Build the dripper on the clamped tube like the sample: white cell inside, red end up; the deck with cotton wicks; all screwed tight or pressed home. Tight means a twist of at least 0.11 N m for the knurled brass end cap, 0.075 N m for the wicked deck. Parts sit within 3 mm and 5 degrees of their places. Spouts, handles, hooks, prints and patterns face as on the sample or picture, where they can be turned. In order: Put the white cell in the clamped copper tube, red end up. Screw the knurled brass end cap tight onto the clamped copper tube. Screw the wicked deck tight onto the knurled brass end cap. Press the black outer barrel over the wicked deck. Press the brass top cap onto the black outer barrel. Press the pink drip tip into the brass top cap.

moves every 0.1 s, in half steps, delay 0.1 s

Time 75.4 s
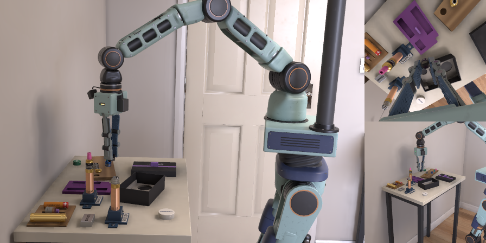C512 R448587564501600500549499587021e521478592

R520478404500568500500
R521480405499566501500
R520480404499566501500
R520480407500566500500
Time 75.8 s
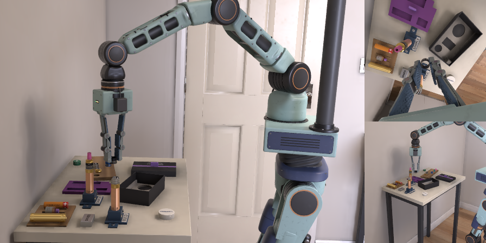C512 R452582543500600500586500552021e526481579

R519480408500564500500
R517486412500560500500
R513498431500548500500
R509512458500532500500
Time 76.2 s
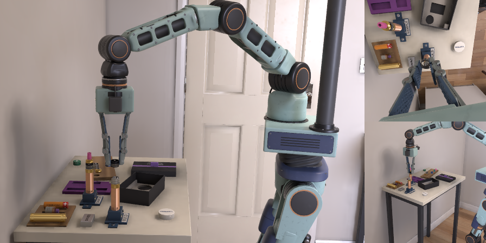C512 R456579524500600501599499510021e528488569

R503512480497518500500
hold
hold
hold
